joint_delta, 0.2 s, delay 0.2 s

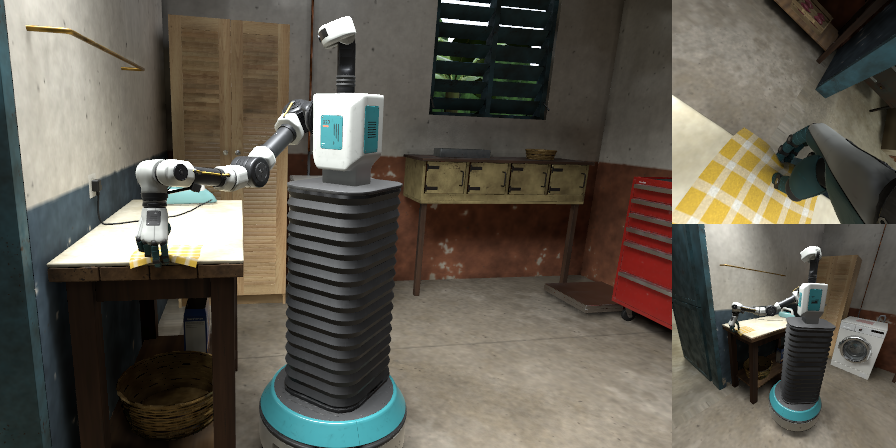R joints 55 -5 46 4 -90 -41, 608 -171 861, -30 -30 -91, 64 64 -42, 16, tips 15 33 125, 24 60 125, 6 68 125, -10 40 66, -21 39 60. Torso joints 354. Camera 1342 852 1228, -82 -53 -21, -55 83 4

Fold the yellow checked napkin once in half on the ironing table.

R512496487498501503489t500508500i500492500m500500499r500500500l500500500
